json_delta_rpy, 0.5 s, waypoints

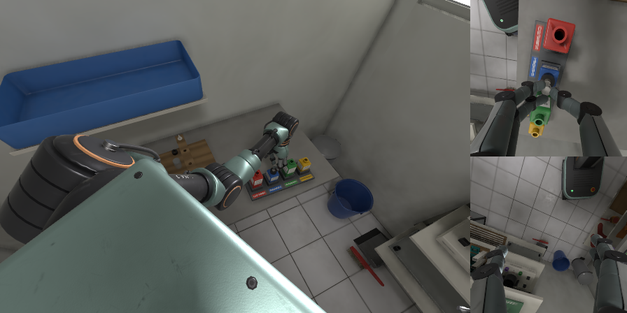R 375 -404 368, 0 0 -100, 0 100 0, 126, tips 0 -75 146, 12 74 147, -12 74 147. L 573 210 156, -1 -4 -100, 34 94 -4, 3, tips 0 10 145, 12 -12 147, -12 -8 145. Base. Head 40 55. Camera 109 45 875, 44 37 -82, 64 -77 0

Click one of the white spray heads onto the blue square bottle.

{"right": {"position": {"x": -0.5, "y": -0.4, "z": 0.2}, "rotation": {"roll": 0.0, "pitch": 0.1, "yaw": 0.0}}, "left": {"position": {"x": 0.0, "y": 0.0, "z": -14.0}, "rotation": {"roll": -0.4, "pitch": 0.3, "yaw": 0.0}, "grip": 0.00, "thumb": {"thumb_x": 0.0, "thumb_y": -8.6, "thumb_z": -3.4}, "index": {"index_x": 0.0, "index_y": 10.5, "index_z": -3.9}, "middle": {"middle_x": 0.0, "middle_y": 2.6, "middle_z": -0.9}}, "base": {"forward": 0.1, "left": 0.1, "turn_left": 0.0}, "head": {"pan": -0.1, "tilt": 0.0}}
